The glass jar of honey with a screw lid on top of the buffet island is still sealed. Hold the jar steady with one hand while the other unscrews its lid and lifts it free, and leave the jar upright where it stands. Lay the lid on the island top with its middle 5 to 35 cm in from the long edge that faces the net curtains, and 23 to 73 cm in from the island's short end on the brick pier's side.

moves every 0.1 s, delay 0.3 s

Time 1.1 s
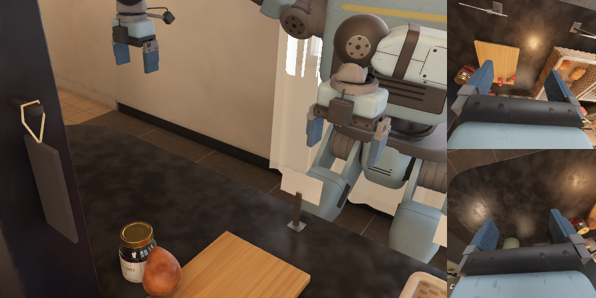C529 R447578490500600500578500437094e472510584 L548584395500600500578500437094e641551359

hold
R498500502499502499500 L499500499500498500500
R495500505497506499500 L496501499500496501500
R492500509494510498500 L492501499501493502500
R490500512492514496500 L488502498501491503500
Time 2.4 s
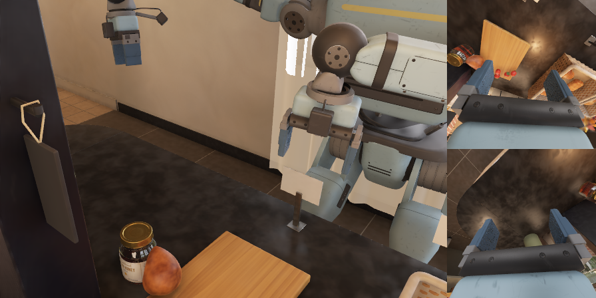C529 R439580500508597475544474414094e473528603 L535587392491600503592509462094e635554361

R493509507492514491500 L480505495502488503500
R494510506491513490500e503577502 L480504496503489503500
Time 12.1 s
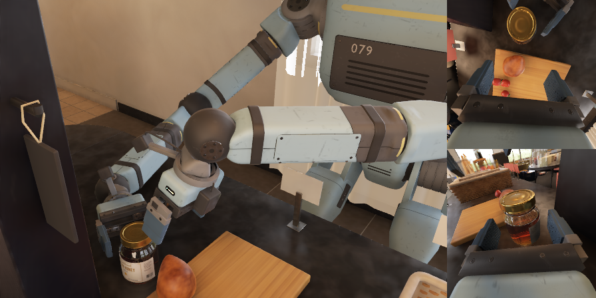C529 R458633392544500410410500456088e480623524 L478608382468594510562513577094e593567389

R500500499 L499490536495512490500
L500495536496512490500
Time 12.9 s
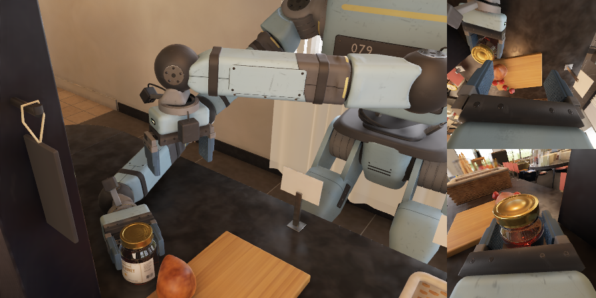C529 R461633386544500410410500456069e482622518 L479599411498600500587502548094e580557405

hold
R501497505 L500502499500504500500
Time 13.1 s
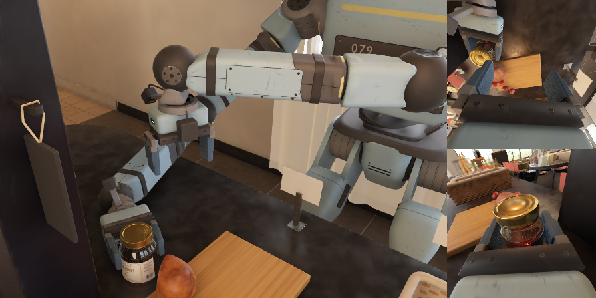C529 R461633386544500410410500456069e482622518 L479600412500600500588500547094e579557406

R502494511 L500503500500509500500
R506492521499500500500 L500504501500514500500
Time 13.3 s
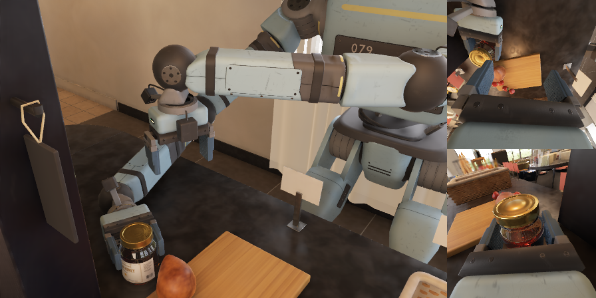C529 R461633386544500410410500456069e482622518 L479600412500600500588500547094e579557406

R511493528 L500504501500517500500
R517495529 L501507500500518500500
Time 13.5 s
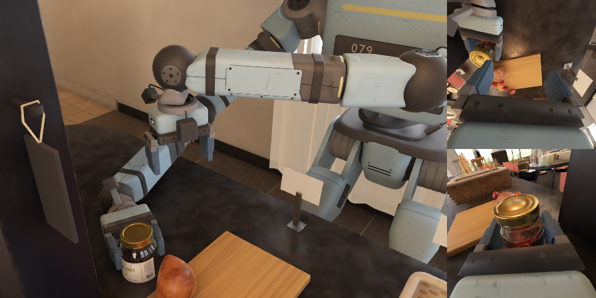C529 R461633387544501410410500456069e481622519 L479600412500600500589500545094e579557406

R521497525e497505534 L500510500500519500500
R525499522e498504530 L500512500500519500500
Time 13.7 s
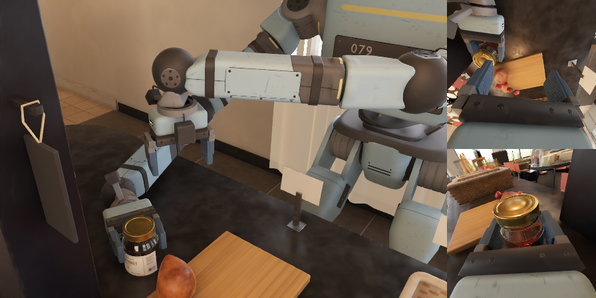C529 R462632391544501410410500456069e480623525 L479601412500600500594500535094e579558406

R527499519 L500513500500518500500
R524501516 L501515500500518500500
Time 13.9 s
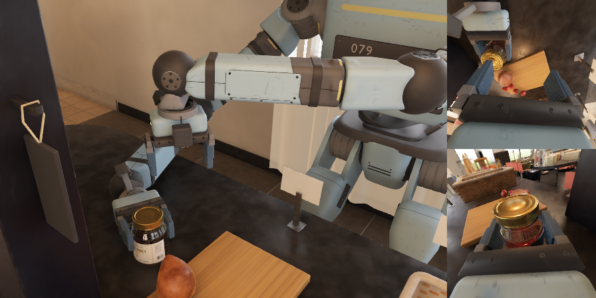C529 R466631397544500410410500456069e480625533 L479603412500600500598500522094e579559406

R518503513 L501517500500518500500
R511505510 L500515500500513500500
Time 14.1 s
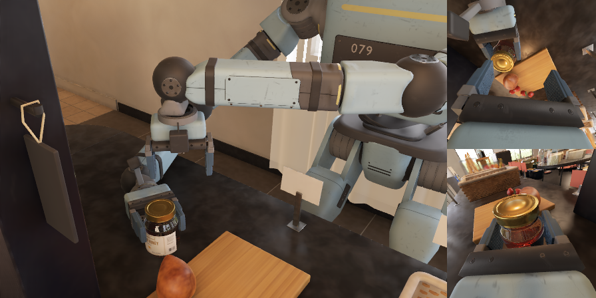C529 R472631402543500410410500457069e479626540 L479606412500600500600500507094e579560407

R506504506 L500511500500508500500
R503502503 L500506501
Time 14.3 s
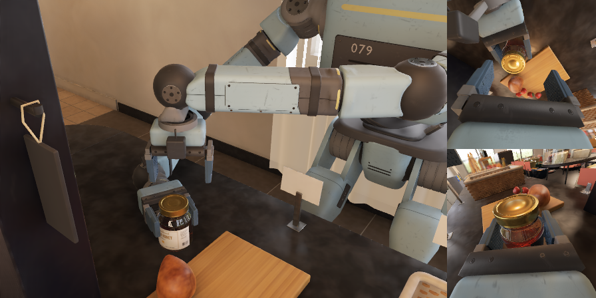C529 R477631406543500410410500457069e480627545 L479609412500600500600500493094e579562407

hold
hold
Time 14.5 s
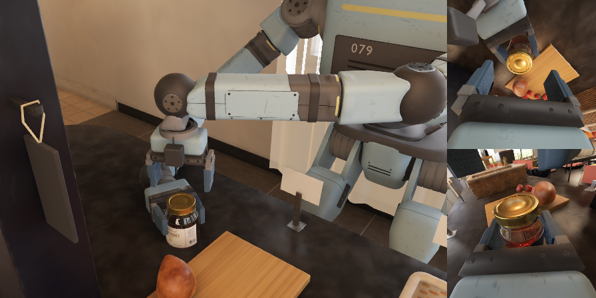C529 R480633408544500410410500456069e481628548 L479612412500600500598500482094e579563407

L500505500500506500500
L500511500500512500484
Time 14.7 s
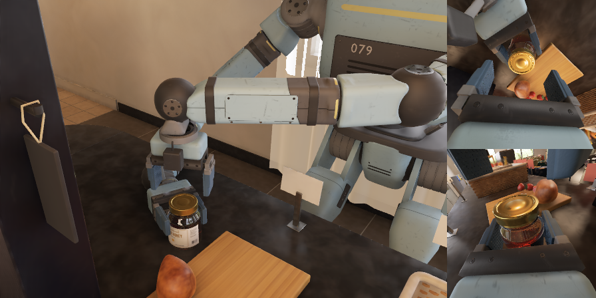C529 R480633409544500410410500456069e481629548 L479614412500600500598500478094e579564407

L500515500500513500500
L500517500500513500500
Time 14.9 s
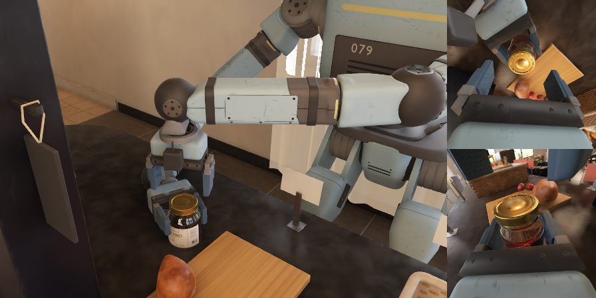C529 R481633409544500410410500456069e481629548 L479614412500600500598500479094e579564407

L500516500500513501500
L500513500500513501500
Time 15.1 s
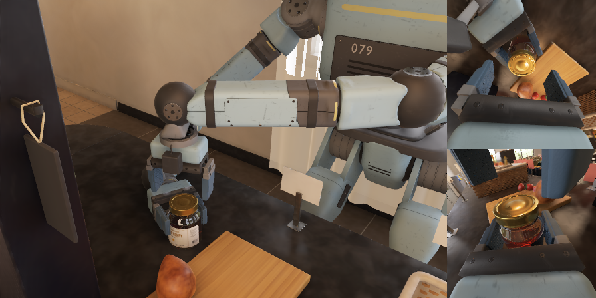C529 R480633409544500410410500456069e481629548 L479617412500600500595500470094e579566408

L501509500500510500500
L500506501500507500500
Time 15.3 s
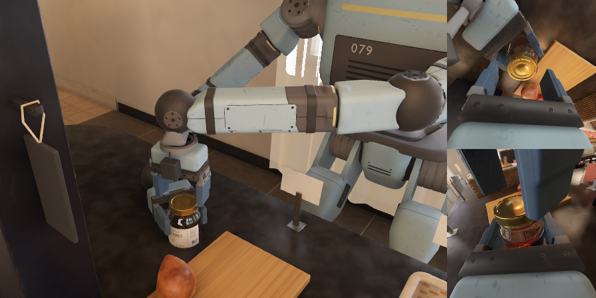C529 R480633409544500410410500456069e481629548 L479620412501600500592500460078e578568408

L500503500499504500500
hold
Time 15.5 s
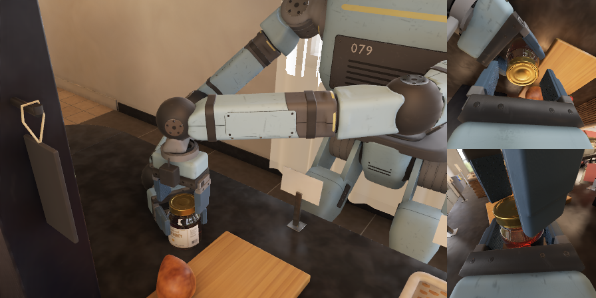C529 R480633409544500410410500456069e481629548 L479623412500600500587500451078e579569408

L500499500500500500500
L500499500500500500467
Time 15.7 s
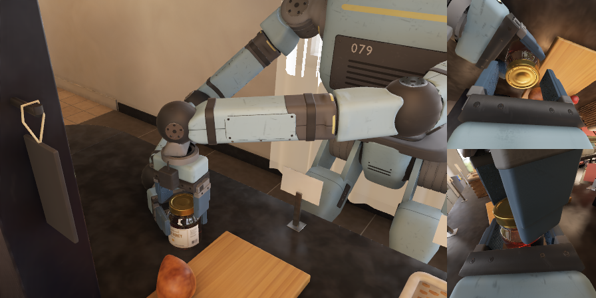C529 R480633409544500410410500456069e481629548 L479625412500600501584500446078e579570408

hold
hold
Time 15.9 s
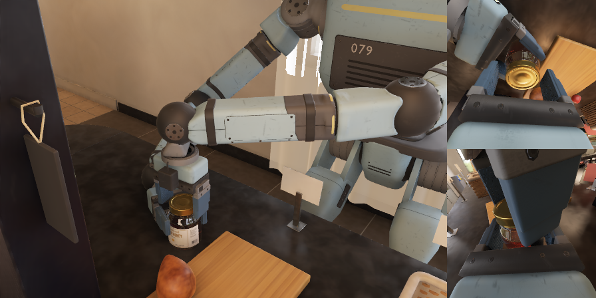C529 R480633409544500410410500456069e481629548 L479625412500600500584500445078e579570409

L500500501
hold
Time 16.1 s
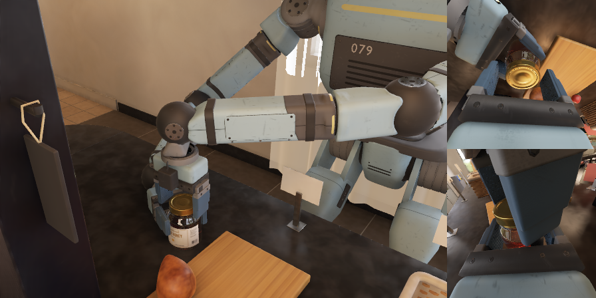C529 R480633409544500410410500456069e481629548 L479625412500600500584500445076e578570409

hold
L500500501501489500500
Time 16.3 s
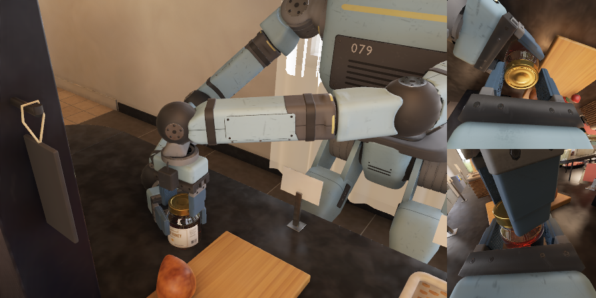C529 R480633409544500410410500456069e481629548 L479625412500600500584500445058e579570409

L500500501501476500500
L499500500500460501500
L499500500500448500500
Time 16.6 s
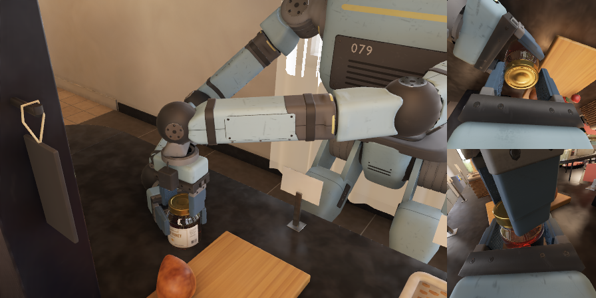C529 R480633409544500410410500456069e481629548 L479625412500600500584500445057e579570409

L499500500500443500500
L500500501500445501500
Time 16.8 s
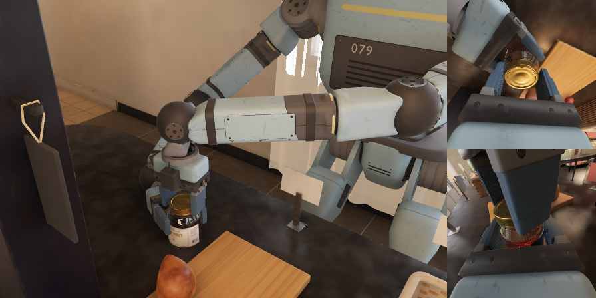C529 R480633409547500412412500453069e481629548 L479625412500600500591500458057e579570409

L500500501500447501500
L500500501500447500500
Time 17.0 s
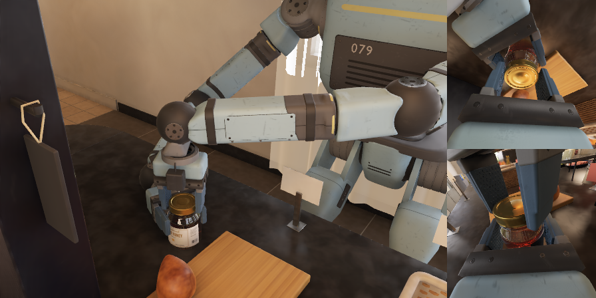C529 R480633409545500411411500455069e481629548 L479625412501600500600499494057e578570409

L500500501500447500500
L500500501500447501500
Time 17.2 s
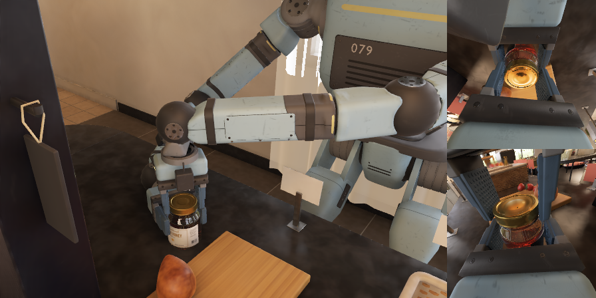C529 R480633409544500410410500456069e481629548 L479625412500600500593500536057e579570409

L500500501500447501500
L500500501500447500500e501505501
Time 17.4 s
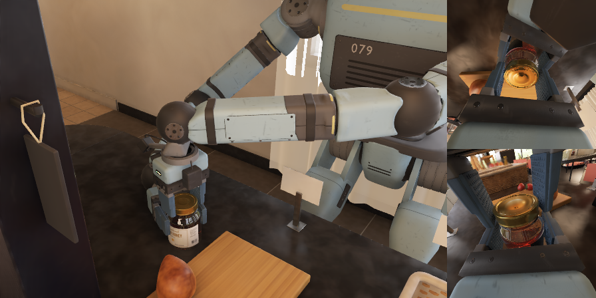C529 R480633409544500410410500456069e481629548 L479625412500600500572500570057e578570409

L500500501500448500500
L500500501500448500500
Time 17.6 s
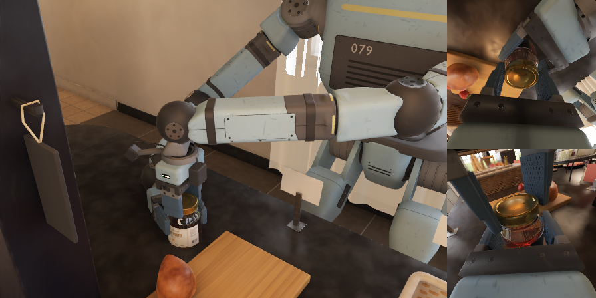C529 R480633409544500410410500456069e481629548 L479625412500600500538500593057e579570408

L500500501500447500500
L500500501500447500500
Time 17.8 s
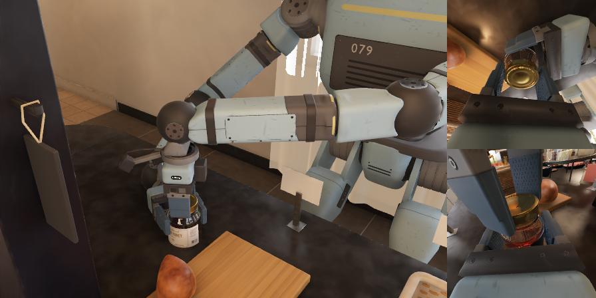C529 R480633409544500410410500456069e481629548 L479625412500600500498500600057e579571409

L500500501500448500500
L500500501500448500500
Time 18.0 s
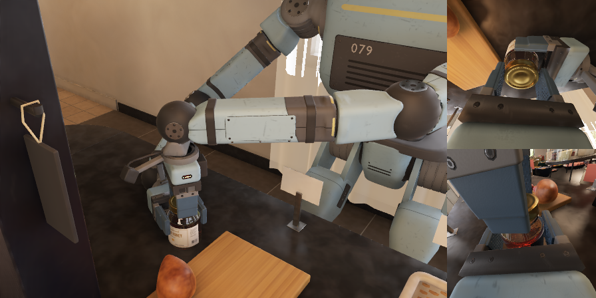C529 R480633409544500410410500456069e481629548 L479625412500600500459500591057e579571409

L500500501500447500500
L500500501500447500500
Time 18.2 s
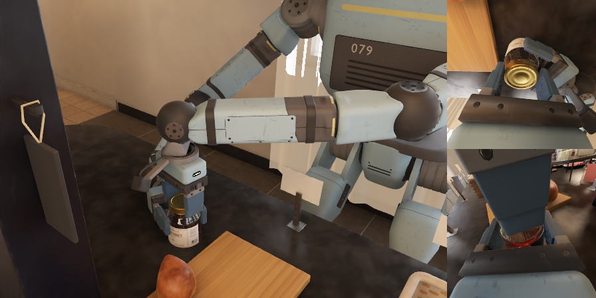C529 R480633409544500410410500456069e481629548 L479625412500600500426500568057e579571409

L500500501500448500500
L499500501500448500500
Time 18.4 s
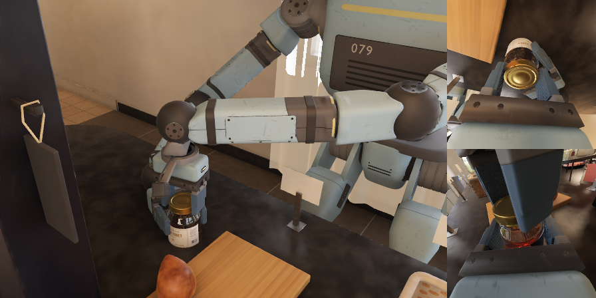C529 R480633409544500410410500456069e481629548 L479625412500600500406500533057e579572409

L499500501500447500500
L500500501500449500500
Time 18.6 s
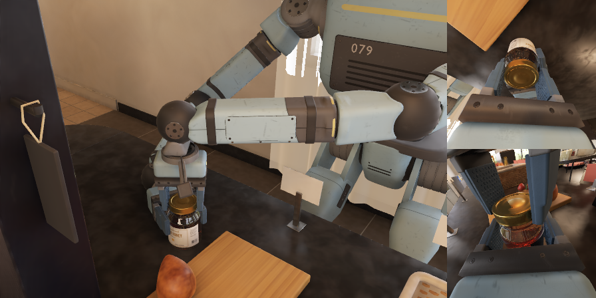C529 R480633409544500410410500456069e481629548 L479624412500600500400500493057e579572408

L500500501500459500500
L500499501500470500500
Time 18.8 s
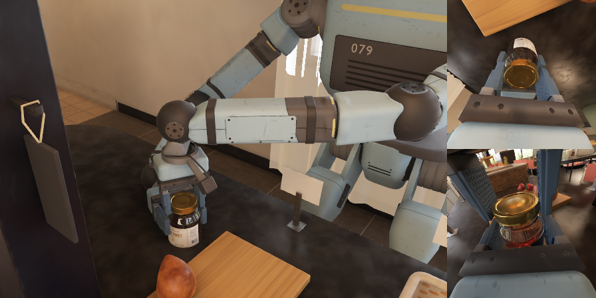C529 R480633409544500410410500456069e481629548 L479624412500600500411500455057e579572409

L499497501500484500500
L499495501
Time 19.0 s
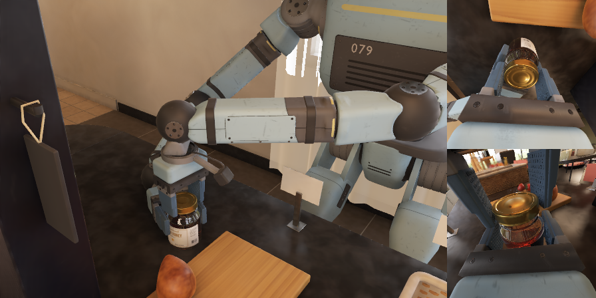C529 R480633409544500410410500456069e481629548 L479624412500600500435500424057e579572409

L500495501
hold
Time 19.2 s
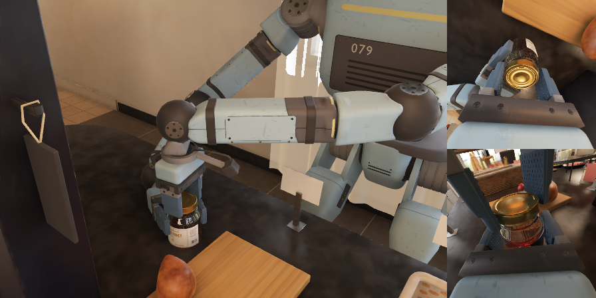C529 R480633409544500410410500456069e481629548 L479624412500600500455500411057e579572409

hold
hold
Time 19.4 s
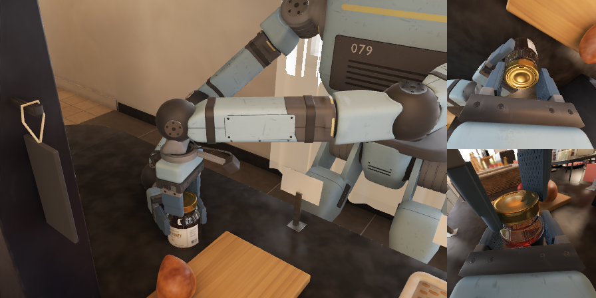C529 R480633409544500410410500456069e481629548 L479623412501600500459500409057e579572409

L500493501
L500485502
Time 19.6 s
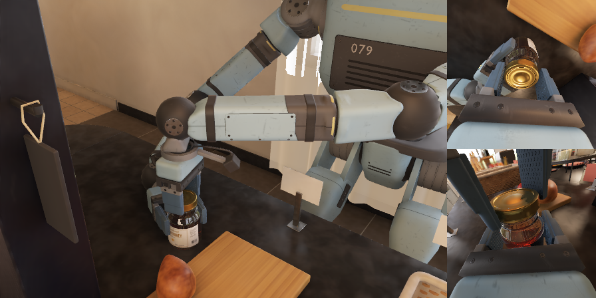C529 R480633409544500410410500456069e481629548 L479623412500600500459500409057e579572409

L502476507500503500500
R500499499 L503470512500506500500
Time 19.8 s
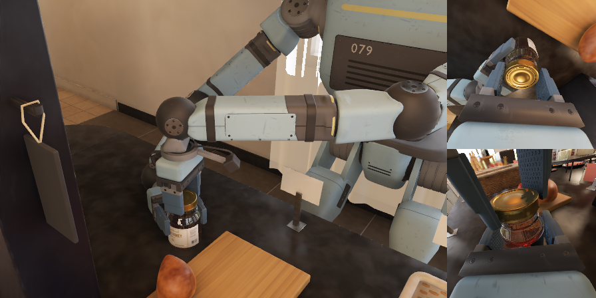C529 R480633409544500410410500456069e481629548 L479623412500600500459500409057e579572409

R497496497 L505472519501509500500
R492493493 L506478526501512500500
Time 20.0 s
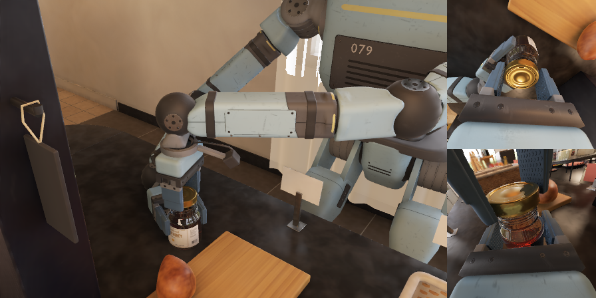C529 R480633409544500410410500456069e481629548 L479620412500600500459500409057e579570408

R483493487 L507487531500513500500
R476495482 L508494534500514500500e501504499
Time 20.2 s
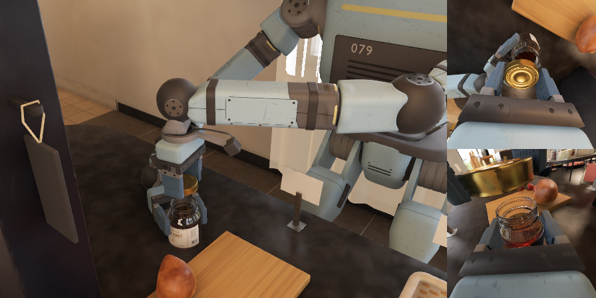C529 R480633409544500410410500456069e481629548 L479613415500600499455500411057e579567407

R473496480 L508504534500514500500
R474498479 L507512532500513500500
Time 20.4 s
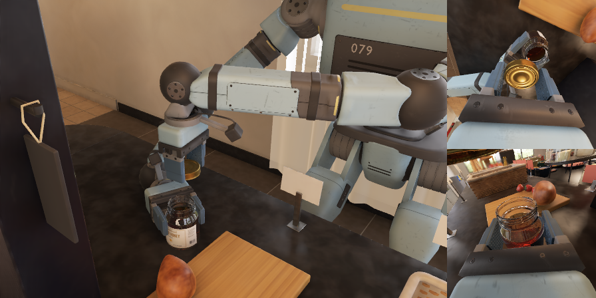C529 R479632407544500410410500456069e480628546 L481608421500600500447500415057e580565405

R477499476500501500500 L506519530500513500500
R482499474e501490467 L506524526501513500500
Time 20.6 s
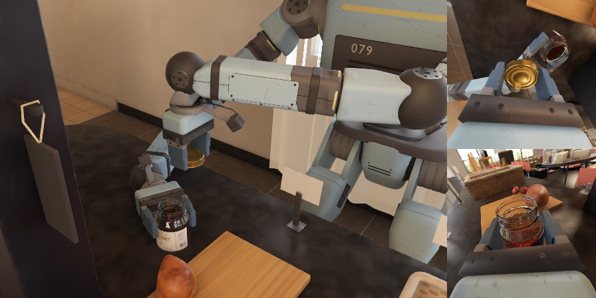C529 R473631403544500410410500456069e480627541 L483607428500600500438500422057e580565405

R489501475e502491470 L505528522501514500500
R494503479 L505531518500514500500
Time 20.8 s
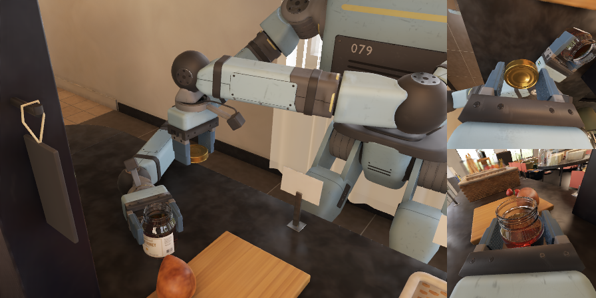C529 R467631399544500410410500456069e480626535 L484609435500600500430499428057e580567405

R498504486 L504533515500513500500
R499504492 L503533512500513500500
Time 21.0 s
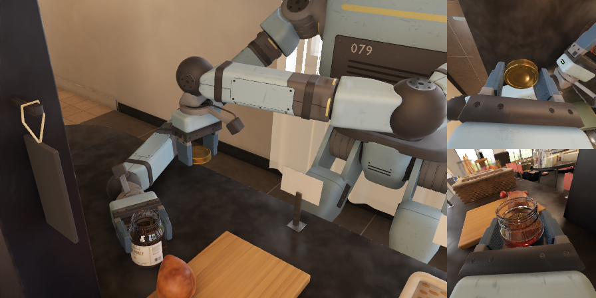C529 R463631393544500410410500456069e480624527 L486615441500600500423500436057e580570406

L502535509500512500500
L501534506500510500500
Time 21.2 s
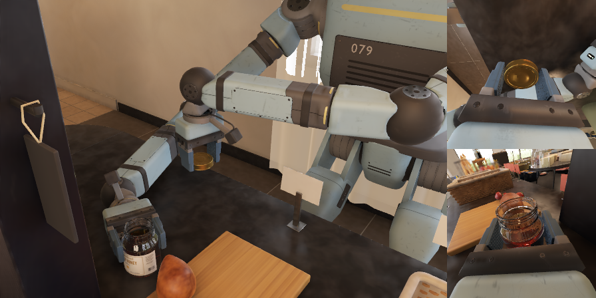C529 R461632388544500410410500456069e481623521 L487622445500600500417500445057e580574408

L501531504500507500500
L501525502500504500500
